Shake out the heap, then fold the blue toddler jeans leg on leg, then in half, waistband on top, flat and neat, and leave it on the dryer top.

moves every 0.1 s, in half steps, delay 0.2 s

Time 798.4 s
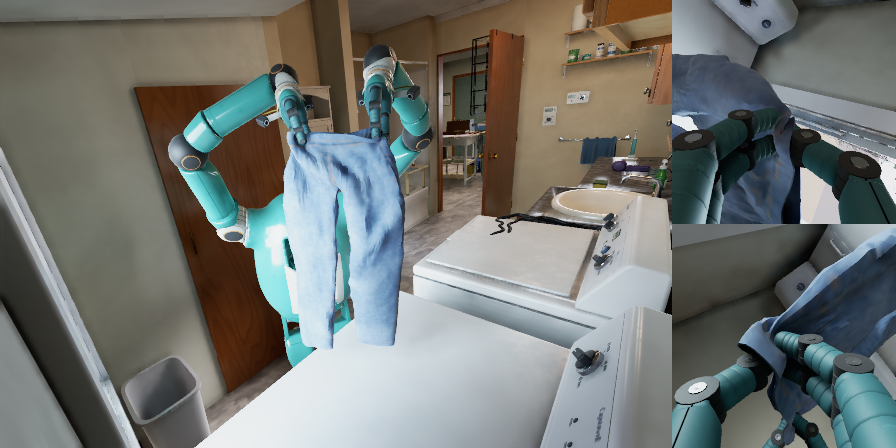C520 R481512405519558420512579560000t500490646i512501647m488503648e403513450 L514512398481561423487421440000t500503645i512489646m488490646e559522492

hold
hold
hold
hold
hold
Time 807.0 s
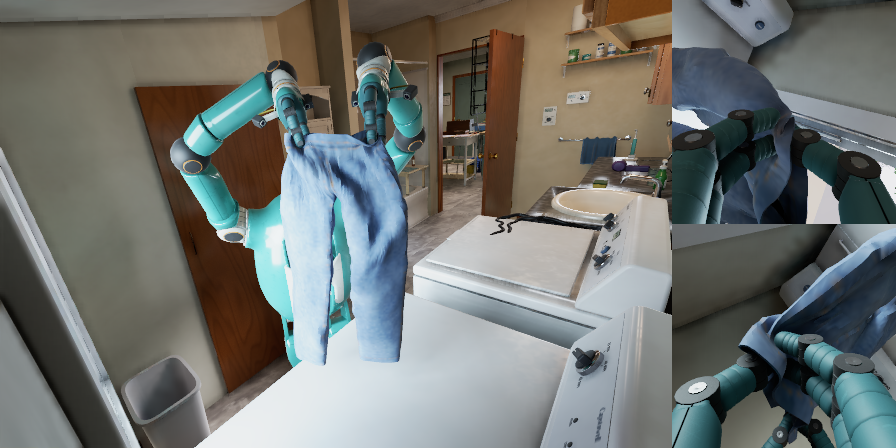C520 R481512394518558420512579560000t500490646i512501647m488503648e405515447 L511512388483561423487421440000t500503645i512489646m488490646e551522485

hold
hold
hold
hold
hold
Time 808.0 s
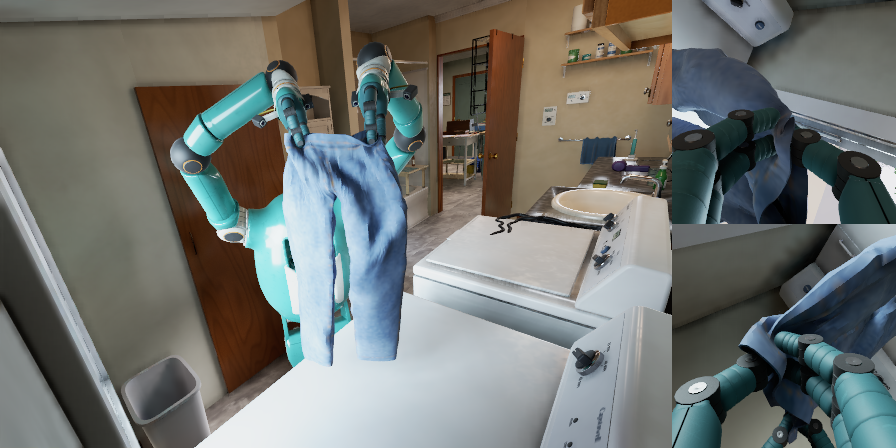C520 R481512394518558420512579560000t500490646i512501647m488503648e405515447 L511512388483561423487421440000t500503645i512489646m488490646e551522485

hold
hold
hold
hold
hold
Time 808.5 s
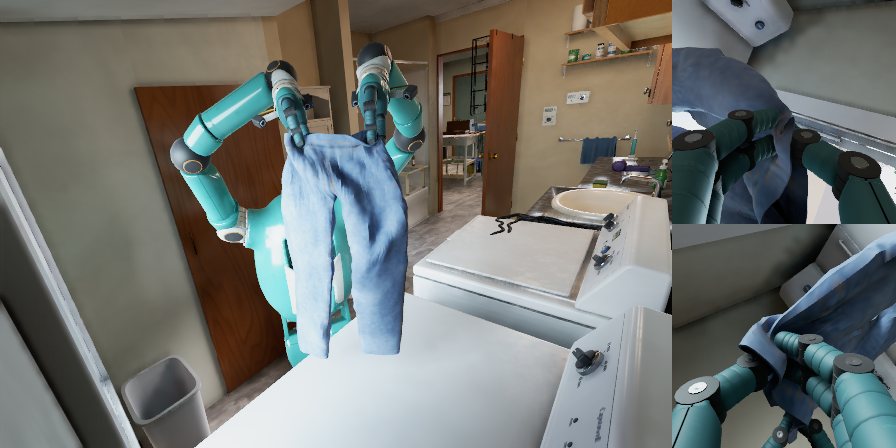C520 R481512394518558420512579560000t500490646i512501647m488503648e405515447 L511512388483561423487421440000t500503645i512489646m488490646e551522485

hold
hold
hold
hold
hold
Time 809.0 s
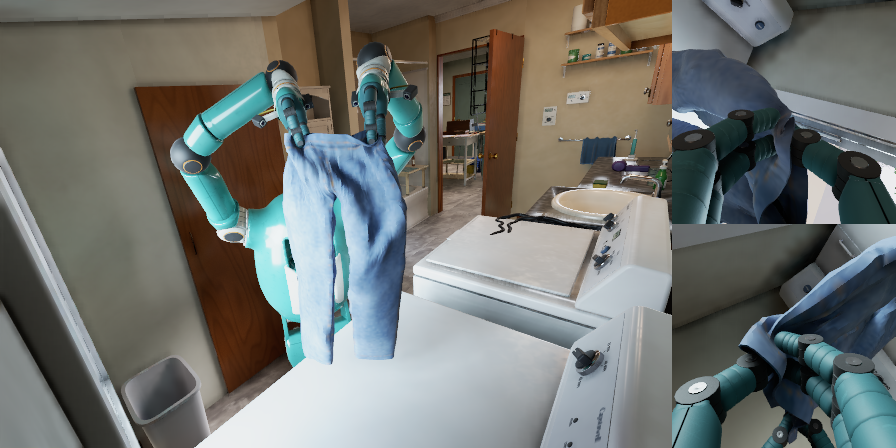C520 R481512394518558420512579560000t500490646i512501647m488503648e405515447 L511512388483561423487421440000t500503645i512489646m488490646e551522485

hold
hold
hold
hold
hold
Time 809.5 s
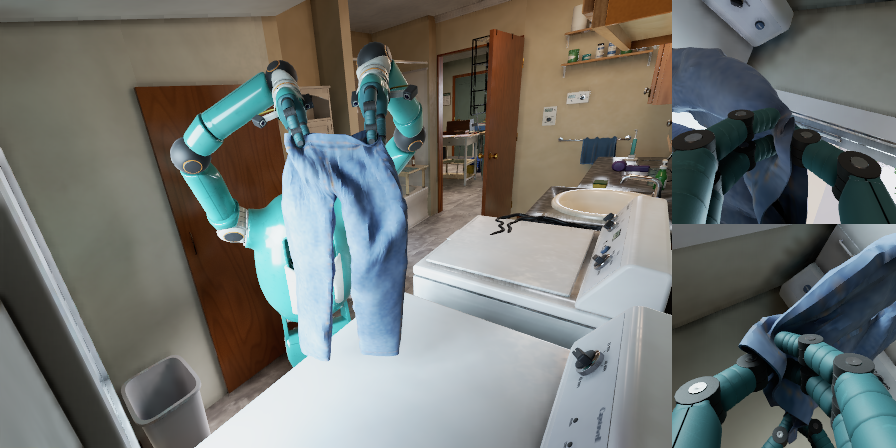C520 R481512394518558420512579560000t500490646i512501647m488503648e405515447 L511512388483561423487421440000t500503645i512489646m488490646e551522485

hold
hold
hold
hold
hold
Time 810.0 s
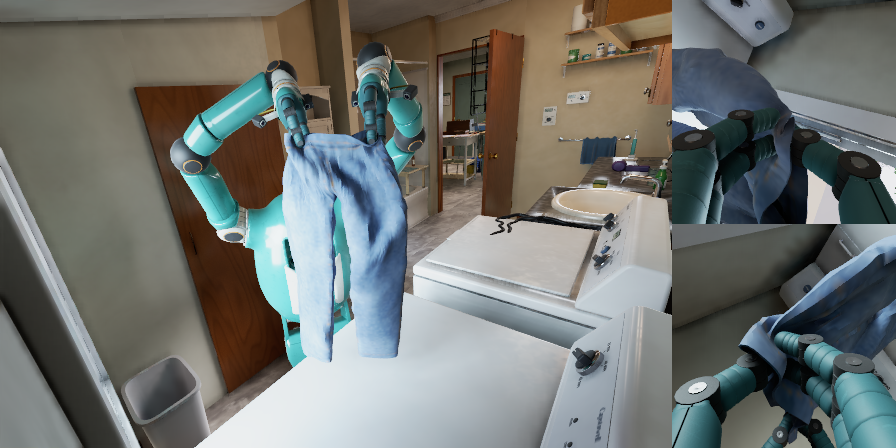C520 R481512394518558420512579560000t500490646i512501647m488503648e405515447 L511512388483561423487421440000t500503645i512489646m488490646e551522485

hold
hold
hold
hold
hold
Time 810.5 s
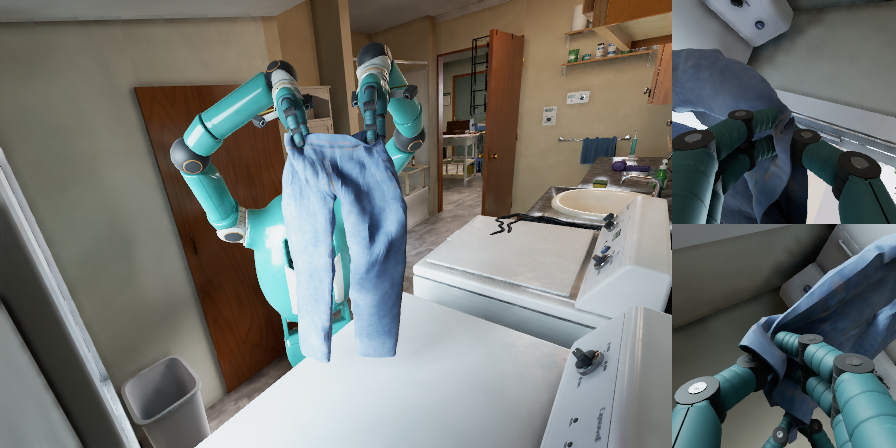C520 R481512394518558420512579560000t500490646i512501647m488503648e405515447 L511512388483561423487421440000t500503645i512489646m488490646e551522485

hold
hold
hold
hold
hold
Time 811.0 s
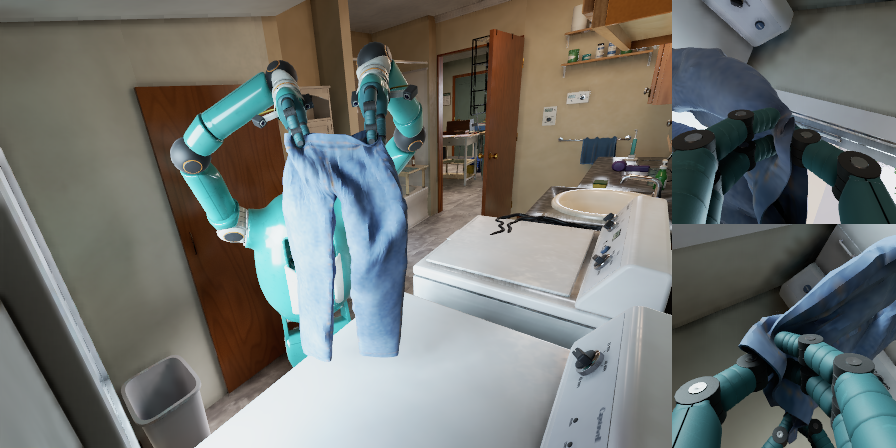C520 R481512394518558420512579560000t500490646i512501647m488503648e405515447 L511512388483561423487421440000t500503645i512489646m488490646e551522485

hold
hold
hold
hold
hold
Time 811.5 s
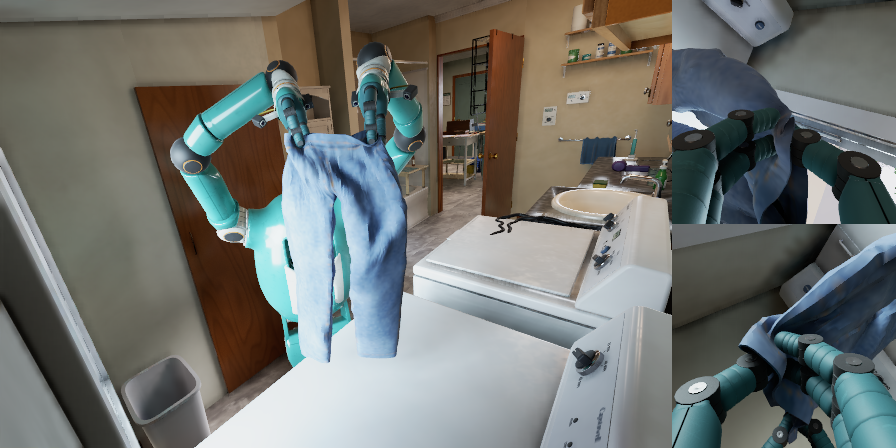C520 R481512394518558420512579560000t500490646i512501647m488503648e405515447 L511512388483561423487421440000t500503645i512489646m488490646e551522485

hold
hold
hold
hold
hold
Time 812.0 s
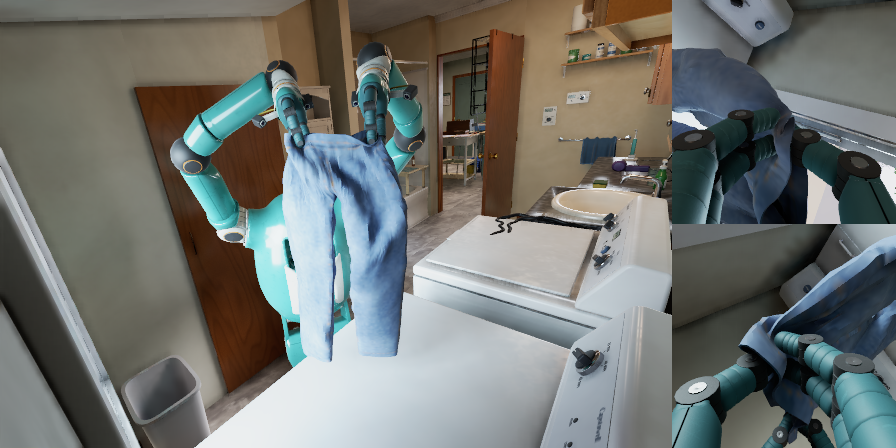C520 R481512394518558420512579560000t500490646i512501647m488503648e405515447 L511512388483561423487421440000t500503645i512489646m488490646e551522485

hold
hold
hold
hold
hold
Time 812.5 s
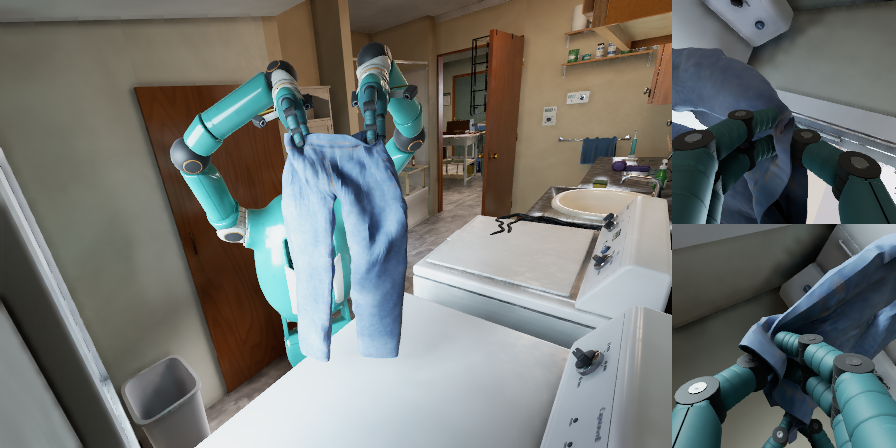C520 R481512394518558420512579560000t500490646i512501647m488503648e405515447 L511512388483561423487421440000t500503645i512489646m488490646e551522485

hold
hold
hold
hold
R495500497 L496500495
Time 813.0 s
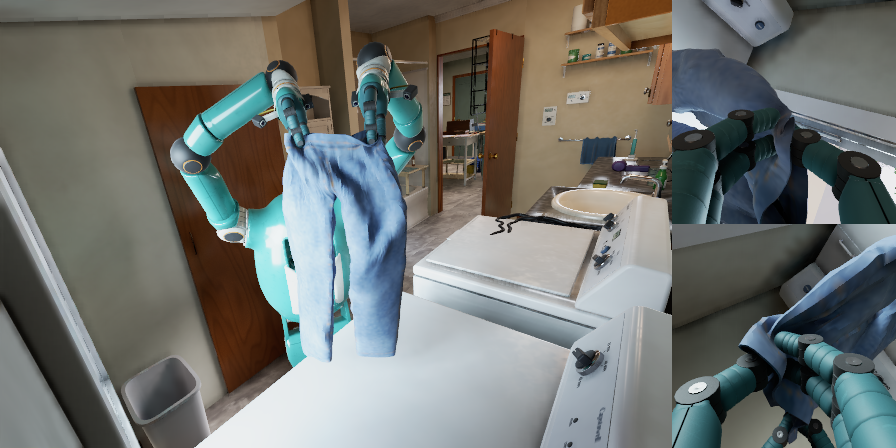C520 R481512394518558420512579560000t500490646i512501647m488503648e405515447 L511512388483561423487421440000t500503645i512489646m488490646e551522485

R491500495498502501500 L491500489497502500500
R487500490496506501500 L483500483
R483498489496508501500 L479500478496504498500
R477500485496508501500 L478500474494504500500
R476500484494508502500 L474500469492506499500
R473502481493512501500 L470500465492508499500
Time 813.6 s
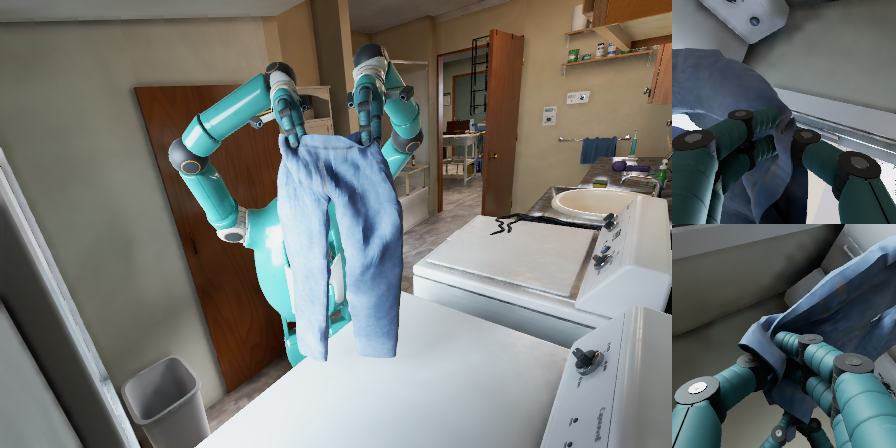C520 R478512392515556419514580558000t500490646i512501647m488503648e404515447 L508512385482560422486420442000t500503645i512489646m488490646e549522483

R469500479493514501500 L468502462492508499500
R469500479491512502500 L468502462490506498500
R471502480491512502500 L469500463490506498500
R472502482491514502500 L470500465492508499500
R473502481491514502500 L470502465492508499500
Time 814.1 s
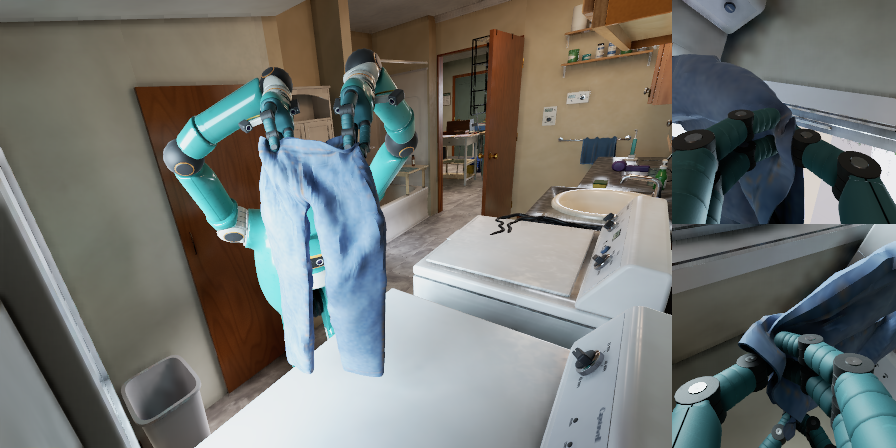C520 R471512386506551414518584551000t500490646i512501647m488503648e401515446 L500512375478554419481416449000t500503645i512489646m488490646e543524477

R473502481493514501500 L472504466489506499500
R473502481493512501500 L471502469489506499500
R475502482493510504500 L471502469492506499500
R475502482491508505500 L471504469490504501500
R473504481493506504500 L470506468491502502500
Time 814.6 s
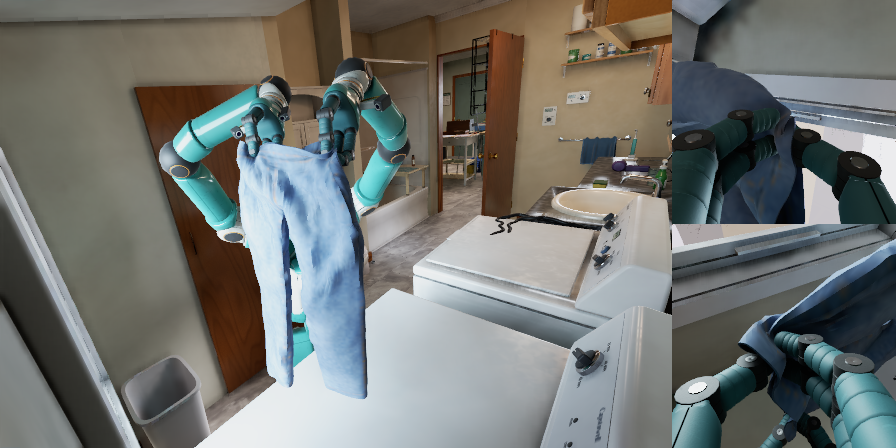C520 R463513381495545411523588542000t500490646i512501647m488503648e398516445 L491513366472547416478412458000t500503645i512489646m488490645e536527471

R472506479493506504500 L469508466491500502500
R472506479493506504500 L469508466490500503500
R475508479491504505500 L470510468490500503500
R476510481490504503500 L473510471491500502500
R477512482491506502500e483502501 L474512472491500502500
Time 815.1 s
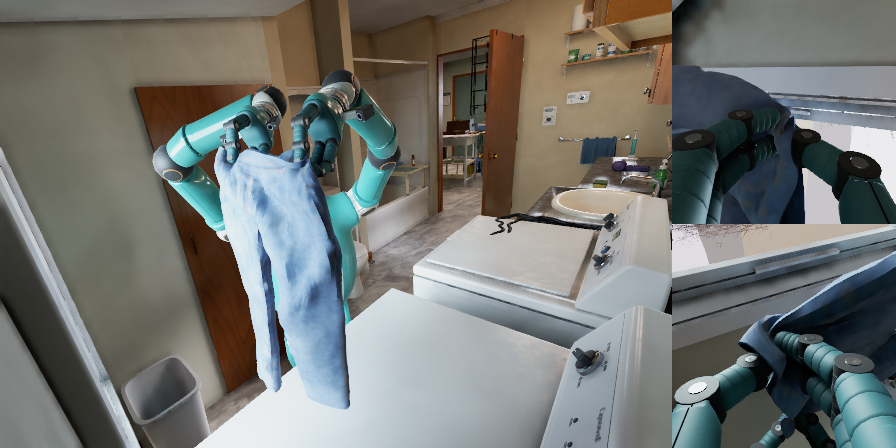C520 R456515375487538408522591535000t500490646i512501647m488503648e395518444 L482514357469539413478409466000t500503645i512489646m488491645e528530466

R482512484493506504500e486502502 L477512475491500502500
R485510489491504505500 L483514480490500503500
R491514492493504504500 L490516485490500503500
R495516494493506504500 L495518488491502502500
R497514500496506501500 L500514494496504501500
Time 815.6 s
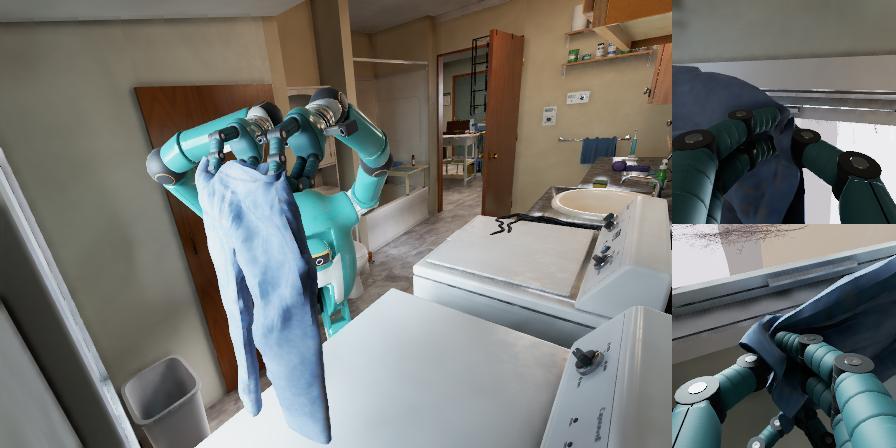C520 R450517370482530406519595526000t500490646i512501647m488503648e391519443 L475517351468531411480405474000t500503645i512489646m488491645e523533463

R504514505502504499500 L506516500502506499500
R508516509503504497500 L508518504504506499500
R509518511503504497500 L509520505504506499500
R512522511503504497500 L511522507506506498500
R513522513503504497500 L514524507506506498500
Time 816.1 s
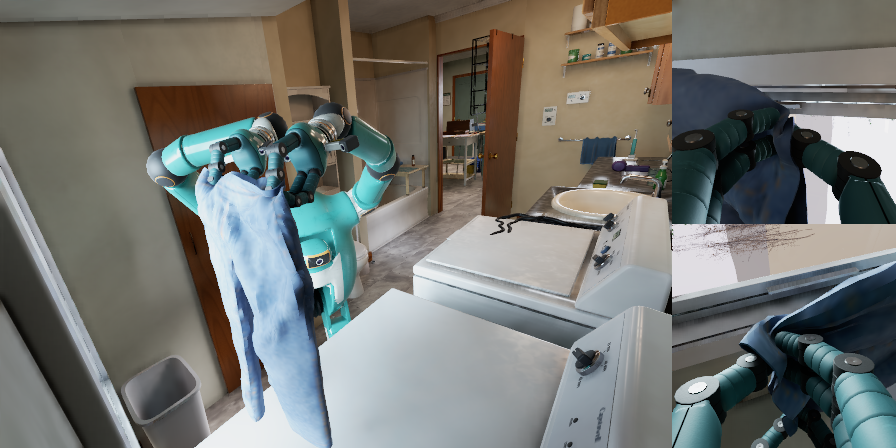C520 R450522370477528407520595524000t500490646i512501647m488503648e392520442 L474521350464529412480405477000t500503645i512489646m488491645e528536462

R514524514503504497500 L515526508504508499500
R516524516505504496500 L515526508504508499500
R516526516506504498500 L516528510506506498500
R514528517506504498500 L515528511506506498500
R514530517505502496500 L516530513507504496500
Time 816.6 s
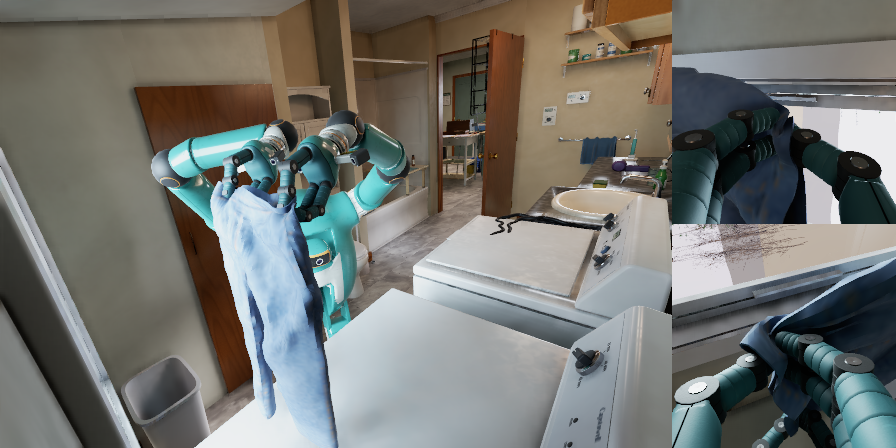C520 R453528373475532409524594526000t500490646i512501647m488503648e396521441 L477528352458533415477406475000t500503645i512489646m488491645e534539461

R517530517505502496500 L517532514507504496500
R518530519506502495500 L518534516507504496500
R520534520506502495500e518498500 L520536517507504496500
R519536523506502495500e516492507 L524538519507504496500
R519536523505502496500e517488511 L524540522507506496500
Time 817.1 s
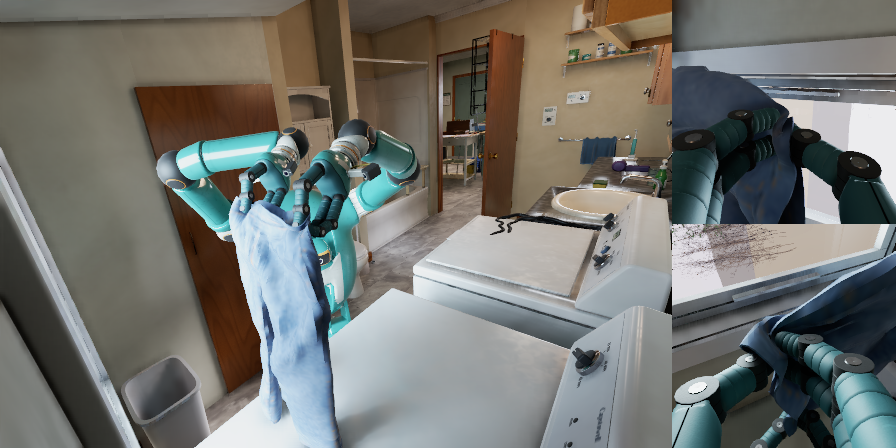C520 R458536377474537411527591530000t500490646i512501647m488503648e399522439 L481536355456539419473408470000t500503645i512489646m488491645e542541463

R522534526505502496500 L525536526507506496500e538504518
R523540525507504496500 L526544525507504496500
R525542526506504495500e526492509 L527542527507504496500
R525542526506502495500e523490512 L527544527507504496500
R523538528505502496500e524496506 L526542528507504496500
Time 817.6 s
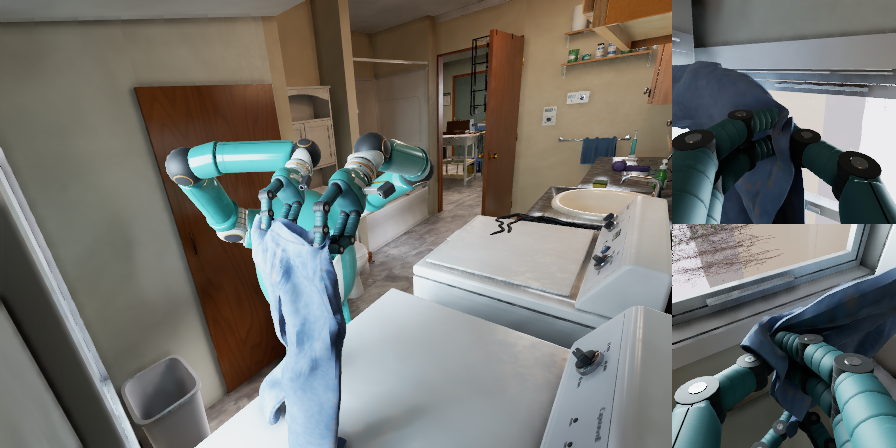C520 R463547383473543414531589534000t500490646i512501647m488503648e405521440 L486546361453545424469411466000t500503645i512489646m488491645e552544466

R521536525505502496500 L525540526507504496500
R518532521505502496500 L521534522506504498500
R514526517 L518528519
R512520514503500500500 L514522514503502497500
R509514511503500500500e509494508 L512516511503502497500
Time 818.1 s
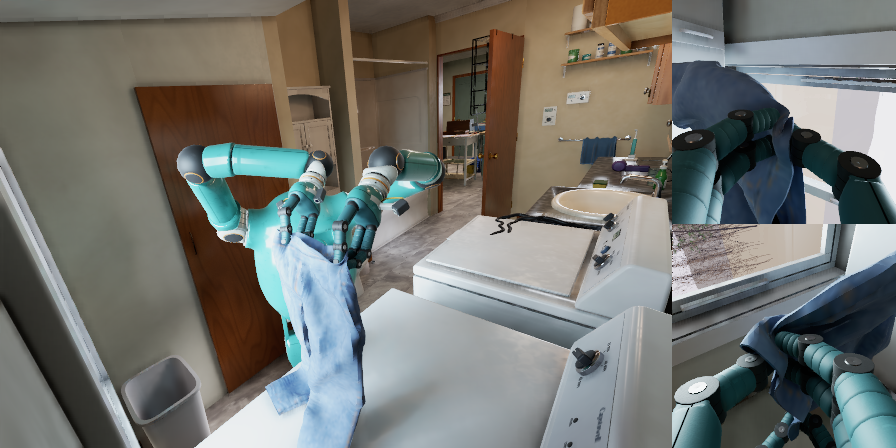C520 R469558390473547416536586537000t500490646i512501647m488503648e411520441 L493557368452551428465414463000t500503645i512489646m488491645e561548470

R505508506502502499500 L505508506
hold
R498500501
hold
hold
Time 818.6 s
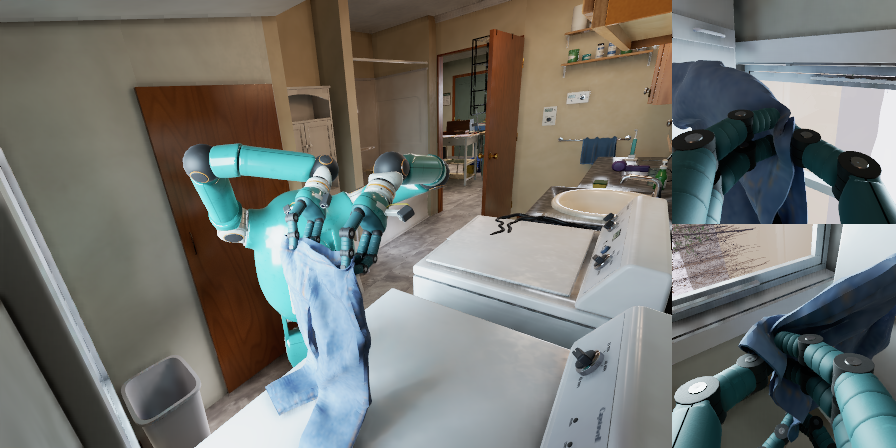C520 R472561392473549417536585538000t500490646i512501647m488503648e414520442 L495561370452552430463415462000t500503645i512489646m488491645e564549472

hold
hold
hold
hold
R497492497 L497494497
R494486492498498501500 L494486492498498501500
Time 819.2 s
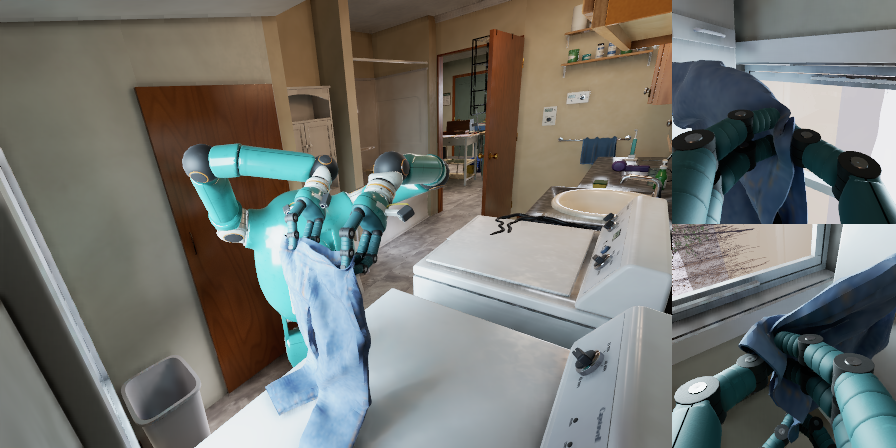C520 R471561392473549417536585538000t500490646i512501647m488503648e414520442 L495561370452552430463415462000t500503645i512489646m488491645e564549472

R488478486497498503500 L490478485497498503500
R485472482495500504500 L486474480494496502500
R482466479493500504500 L482466479493496504500
R479460475493498504500 L479460475493496504500
R478456474494498505500 L477458472493494504500
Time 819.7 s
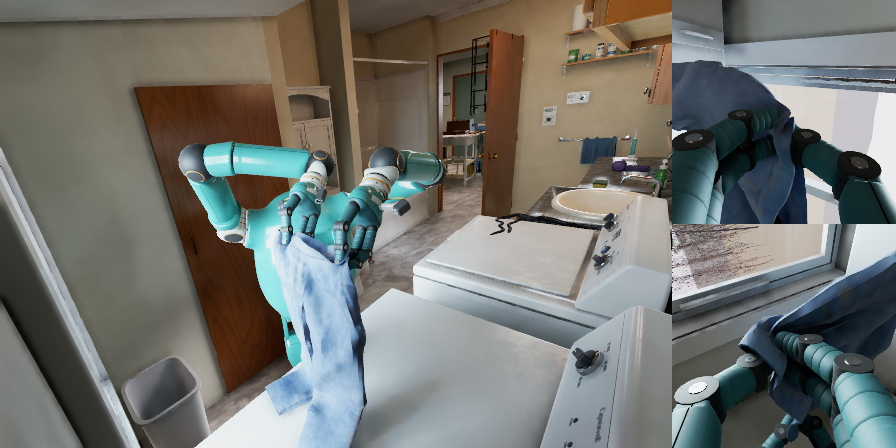C520 R469556388472546416534587537000t500490646i512501647m488503648e411519442 L492555367452549427465413464000t500503645i512489646m488491645e561548470

R475456474492498506500 L476456471491494505500
R475458474491498505500 L478456471490494503500
R478458474491498505500 L480458473490494503500
R479460475491498508500 L478462474491492505500
R478462477491498508500 L479464475490492506500
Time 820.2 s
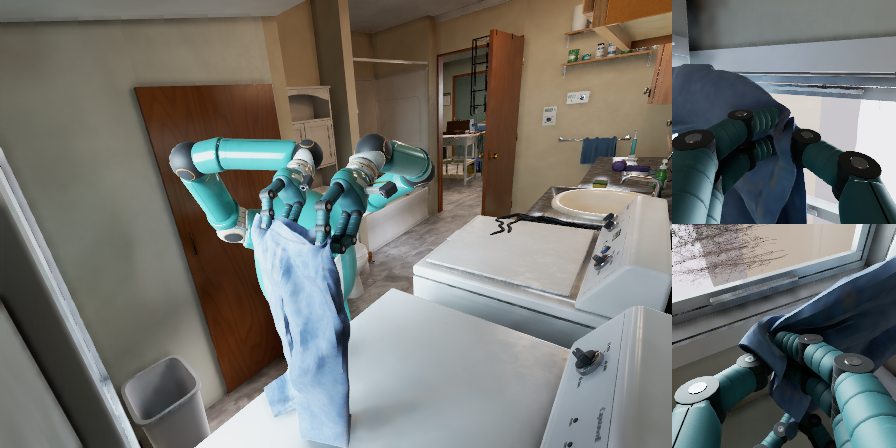C520 R463544381472539412529590531000t500490646i512501647m488503648e406518443 L486544359454542422470410469000t500503645i512489646m488491645e552544466

R479464478491498505500e482492510 L481466477490494506500
R480466480491496505500 L481468477490494503500
R480468480491496505500 L482468479490492503500
R480470480492496506500 L483470480491490505500
R480470483492496506500 L482470481491490505500
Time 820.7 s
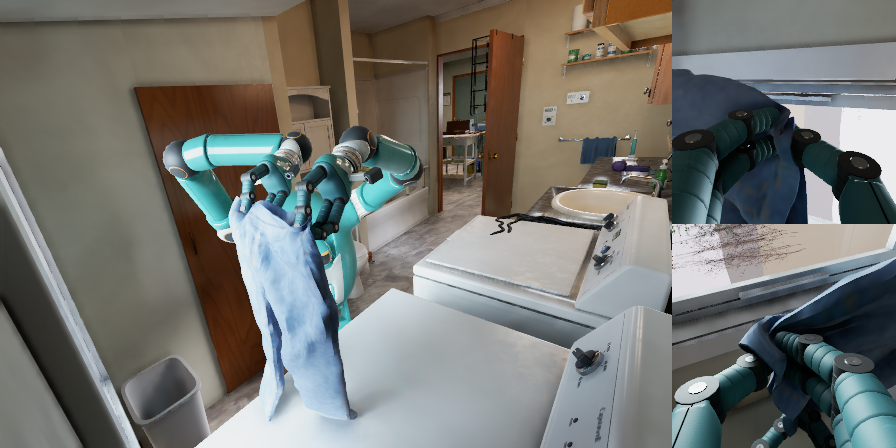C520 R457535374472531409523594525000t500490646i512501647m488503648e401516445 L480534353457533416476406476000t500503645i512489646m488491645e543542463

R480470483491496505500 L483470483491490505500
R482472484491496505500 L483472483491490505500
R483474486492496506500 L484476484491490505500
R484480487492496506500 L487480485491488505500
R487484487491496505500 L488484486493490504500
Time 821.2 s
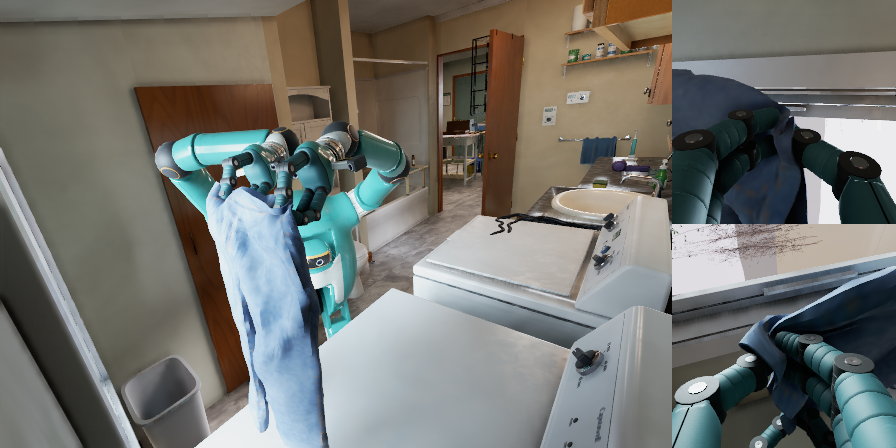C520 R452527369474523406517597519000t500490646i512501647m488503647e396516445 L476526348463524410483403481000t500503645i512489646m488491645e534539461

R489490491493498504500 L490490488493492504500
R491496492495498504500 L491498486494494502500
R494502492 L494504487
R495508491 L495508488
R495510491499502498500 L498512488
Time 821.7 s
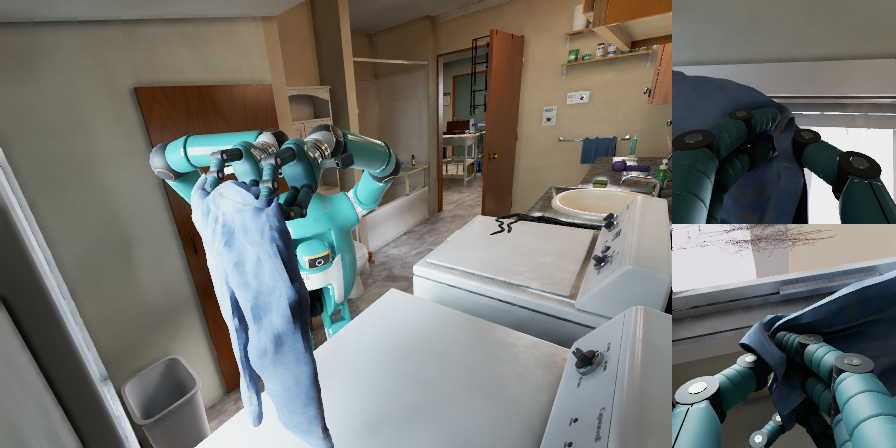C520 R449524366476517404512598514000t500490646i512501647m488503648e393517445 L472523345469517406487402486000t500503645i512489646m488491645e527537460

R495512494 L498512488500500500500
R497512497 L498514491
R499514498500502500500 L499516496500502500500
R501514502502502499500 L503516497502504499500
R504516505 L507516499503504497500
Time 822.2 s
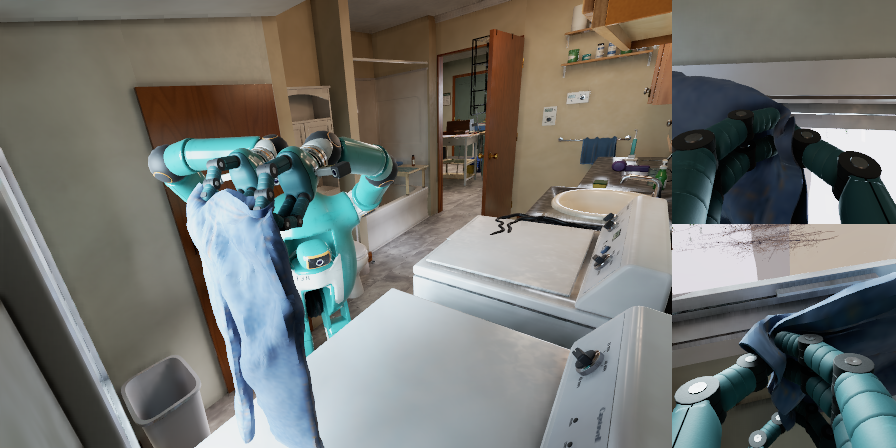C520 R448527363475517405513598514000t500490646i512501647m488503647e392518444 L471526342469517407487402486000t500503645i512489646m488491645e525539459

R505516506503502497500 L508518501504504499500
R506516508503502497500e508498501 L508520504504504499500
R509516508503502497500e508496504 L511518507503504497500
R512516511502500496500 L514516507505506496500
R512516511505502496500 L516518507506506498500
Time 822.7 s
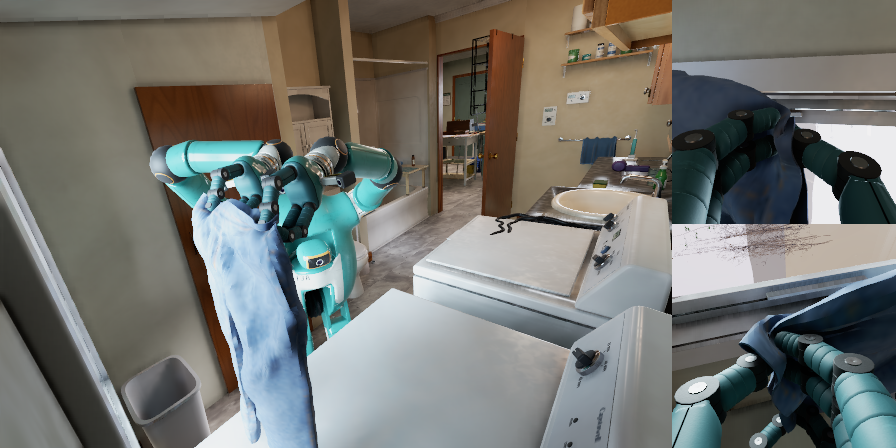C520 R449531364473519406514598516000t500490646i512501647m488503647e393518443 L472530343465520408485402485000t500503645i512489646m488491645e528541458

R513512513505502496500 L516514510506506498500
R518508519506502495500 L520510515507506496500
R523508525506502495500 L522510520509506495500
R527506529506504495500 L529508525509506495500
R531506531506504495500 L533508530509508498500
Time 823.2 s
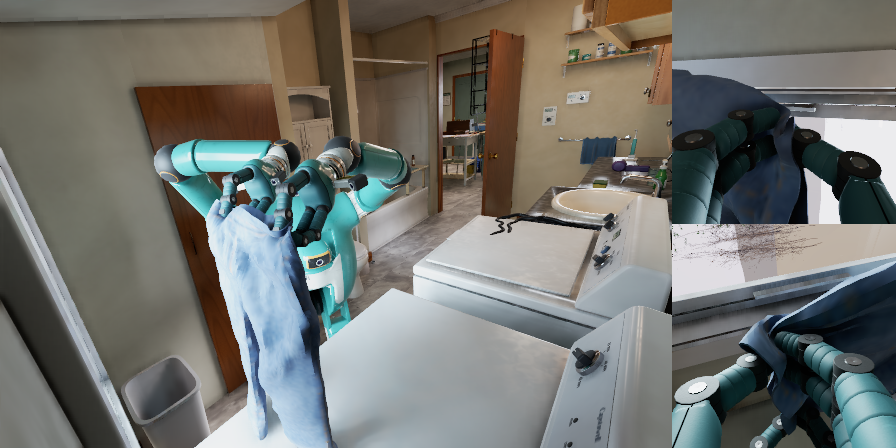C520 R453534367473525407518596520000t500490646i512501647m488503647e396518443 L476534346461526412481404480000t500503645i512489646m488491645e534542459

R535506536506504495500 L538508533509508498500
R536506537506504495500 L540508535509508495500
R538506539506502495500 L538508536509508495500
R535508539508502494500 L538508536509508495500
R534508537508504494500 L538510536507506496500
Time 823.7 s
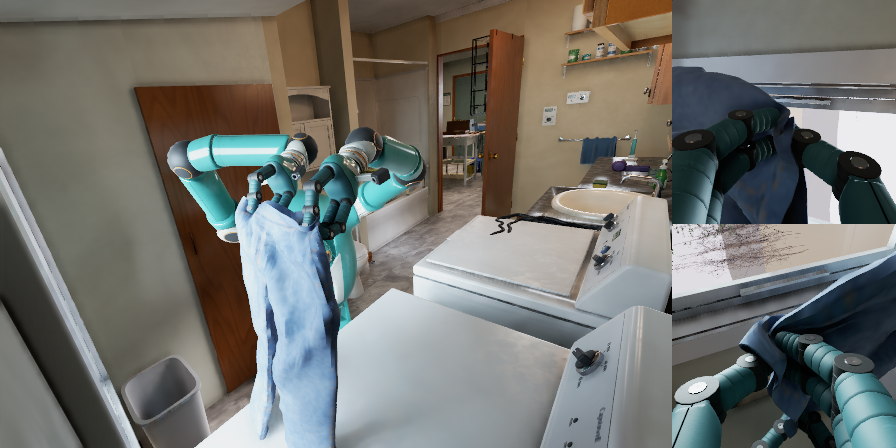C520 R461536376471531410523594525000t500490646i512501647m488503648e404517444 L485535354456533417476406475000t500503645i512489646m488491645e545542463

R534508534506504495500 L535512533507506496500e538498523
R533512533506502498500e534494513 L534514531507506496500
R529514531506502498500 L531516531507506496500
R527516529505504496500 L531520531507506496500
R529522528505504496500 L532524528507504496500
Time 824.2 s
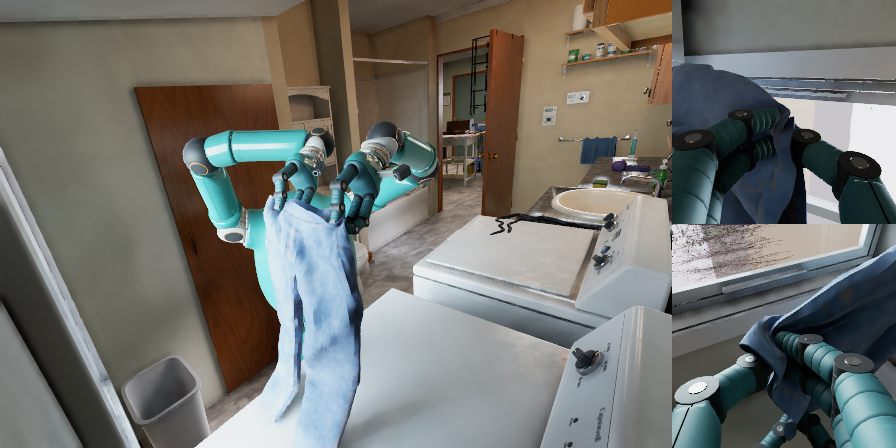C520 R470539385470538412528591530000t500490646i512501647m488503648e413516446 L494538363453540421472409471000t500503645i512489646m488491645e556543469

R529524528505502496500 L532526528507504496500
R529526528505502496500 L530526530506504498500
R526528528506504498500 L529528528506504498500
R523524525506504498500 L526528525506504498500
R520522520505502496500e522498510 L521524522505504496500
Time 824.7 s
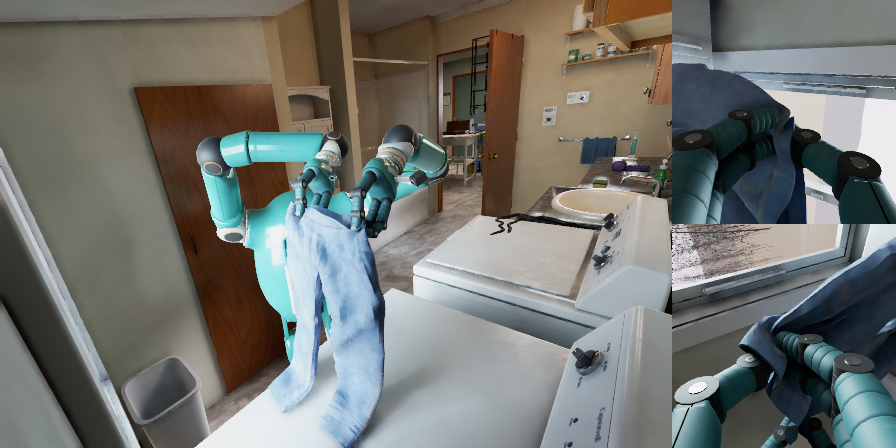C520 R478545393469543415532589534000t500490646i512501647m488503648e421517448 L502545371451545425469411467000t500503645i512489646m488491645e564545475

R517520517e520490520 L517522517505504496500
R512514514502500499500e516492516 L513516515
R509510511503500500500e511498507 L509512511
L507508505
hold
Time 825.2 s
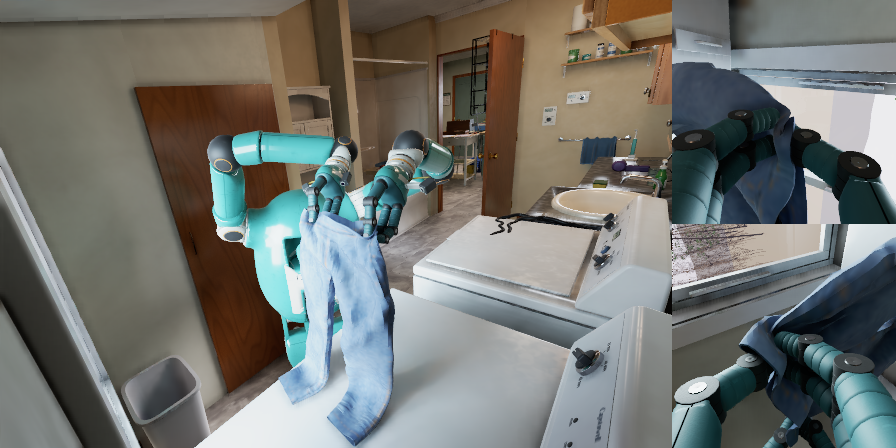C520 R483551398469546417534587536000t500490646i512501647m488503648e427516451 L507550376451549428466413465000t500503645i512489646m488491645e570547479

L500500500
R498500501
hold
hold
hold
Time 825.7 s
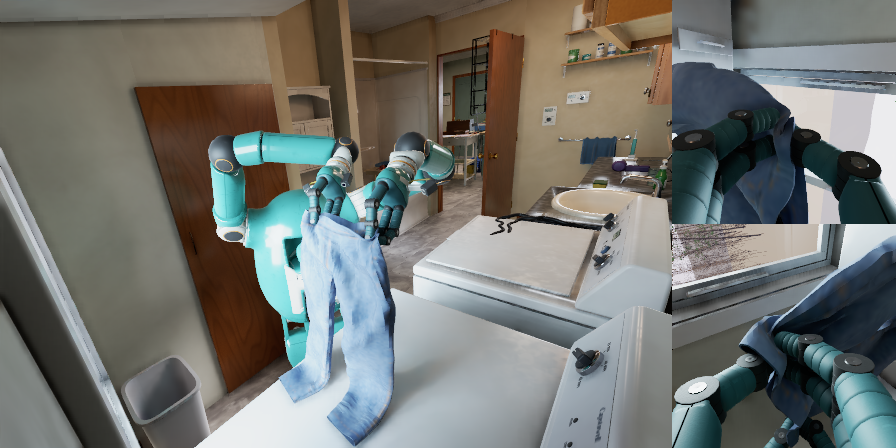C520 R483551398469547417534587536000t500490646i512501647m488503648e427516451 L507551376450549428466413465000t500503645i512489646m488491645e571548480

hold
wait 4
R504504505502502499500 L503506503502500499500
R506510508 L506512508504502499500
R511518509503502497500 L512518511504502499500
R514526514505500496500 L515524511504502499500
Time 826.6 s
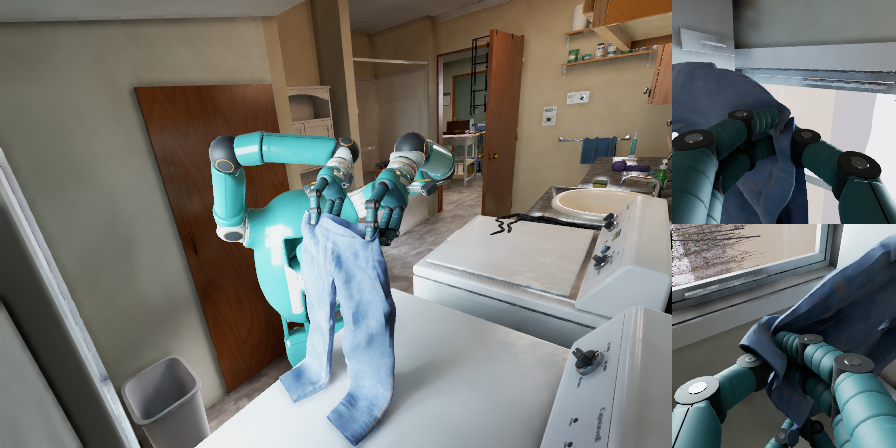C520 R484552398468548418534586537000t500490646i512501647m488503648e428517451 L507552376450550429465414464000t500503645i512489646m488491645e571548480

R517532517505502496500 L516532516506502498500
R520536520505502496500 L520538520507504496500
R522540523507502496500 L524540522507504496500
R523544525507502496500 L525544523509504495500
R525544523509504495500 L526546525509504495500
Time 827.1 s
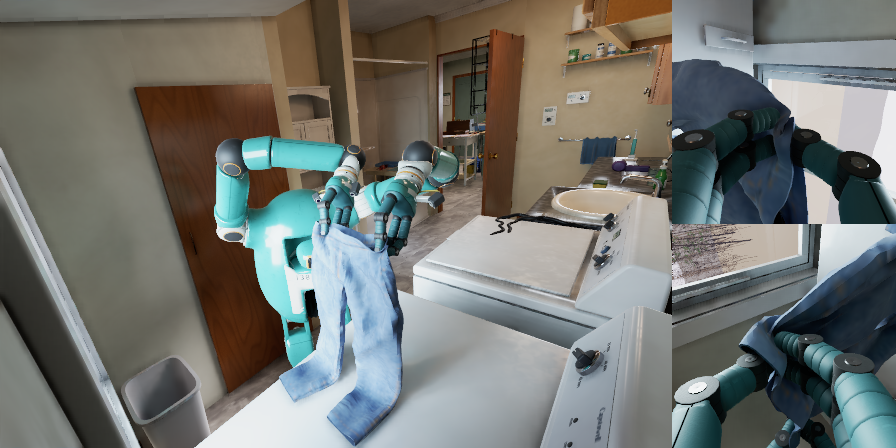C520 R488560403469552420537584540000t500490646i512501647m488503648e432519450 L512560381450554433462416460000t500503645i512489646m488490645e575551483

R526544525509504495500e527508511 L526546525510504497500
R526544525506502495500e529502520 L525544523509504495500
R525544526506502495500e527506514 L526544525507504496500
R525542526509502495500 L525542526507504496500
R526544525509502495500 L526544525510504497500
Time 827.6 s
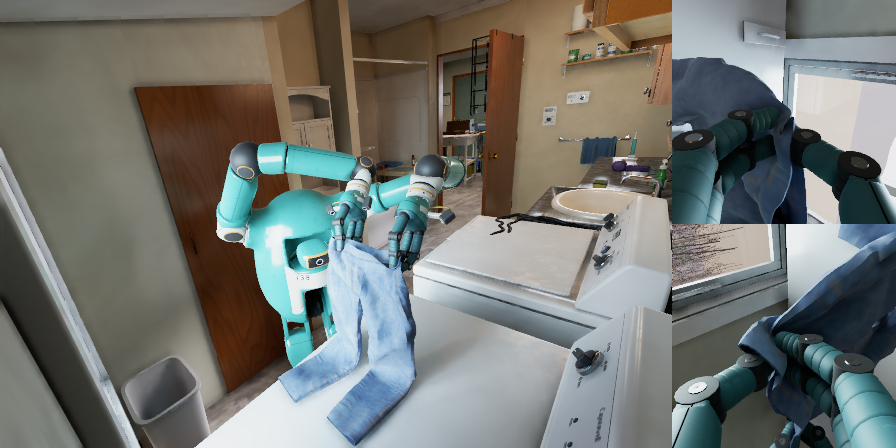C520 R495573410469559425542579545000t500490646i512501647m488503648e439522452 L519572387450561439458421455000t500503645i512489646m488490645e580555488

R526542525508502494500 L526542525509504495500
R525544526509502495500 L526544525509504495500
R525544526509502495500 L526544525509504495500
R526542525509504495500 L526542525509504495500
R527542527509502495500 L526542525509502495500
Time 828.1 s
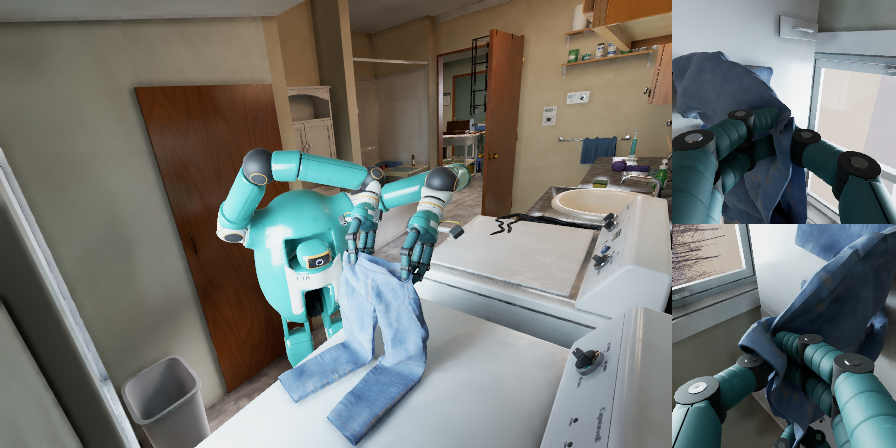C520 R502585417471566431546573550000t500490646i512501647m488503648e446527452 L526584394450568446453427451000t500502645i512489646m488490646e585559493

R527542527506502495500 L527544527508500494500
R526542525506502495500 L527542527508500494500
R527544527509502495500 L527542527508500494500e509500524
R527542527510502494500 L527542527508500494500
R527540527509502495500 L526542528506500492500
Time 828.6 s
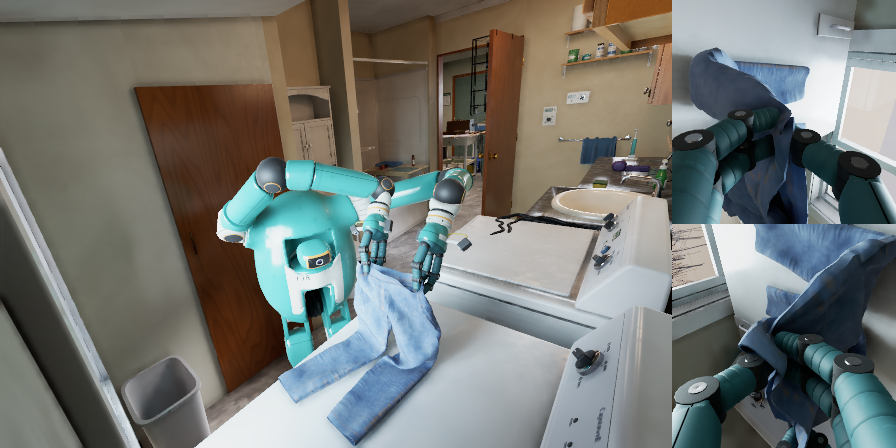C520 R510597424472572436551567554000t500490646i512501647m488503648e454534452 L534596402453574452449433446000t500502645i512489646m488490646e588562499

R526542528509500495500 L526542528508500494500
R526542528509500495500 L527540527508500494500
R527542527509502495500 L527540527508500494500
R527540527509502495500 L529542528508500494500
R529540528508502494500 L529542528508500494500
